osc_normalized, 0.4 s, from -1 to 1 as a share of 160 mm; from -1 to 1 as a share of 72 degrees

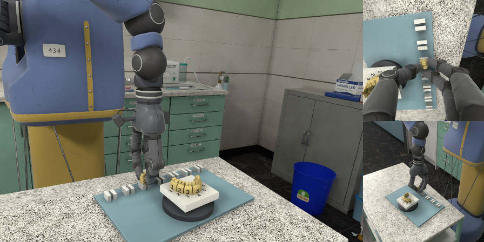R 586 114 905, 4 0 -100, -100 1 -4, 5, tips 0 -15 176, 15 18 178, -15 7 177. Base. Camera 1118 -103 1201, -84 48 -27, 48 88 6

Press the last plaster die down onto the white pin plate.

[0.013, 0.013, 0.174, 0.001, 0.001, 0.024, 1.00, 0.000, 0.023, -0.008, 0.000, -0.021, -0.003, 0.000, -0.012, -0.006, 0.000, 0.000, 0.000]
